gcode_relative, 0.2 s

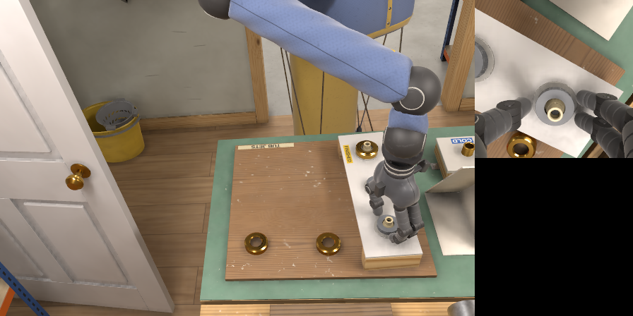R 834 -418 979, -1 0 -100, 100 4 -1, 54, tips 0 -39 177, 15 37 178, -15 38 178. Base. Camera 1328 -889 1880, -68 19 -71, 39 91 -13

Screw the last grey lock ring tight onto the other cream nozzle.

G91 G1 X-0.2 Y-1.0 Z0.2 A-0.1 B0.0 C21.0 S55.7
